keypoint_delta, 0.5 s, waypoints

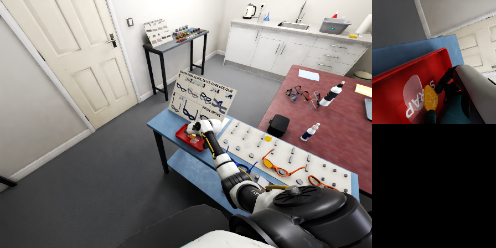R 46 709 566, 8 91 42, -97 -3 24, 19, tips 17 24 106, 17 70 108, 6 45 65, -10 42 57, -22 41 52. Base. Head -23 47. Camera 714, 0 73 68, 100 0 0

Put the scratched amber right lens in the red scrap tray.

R500500500509500498492500502t499494500i499506500m500500503r500500502l500500502 B500500500
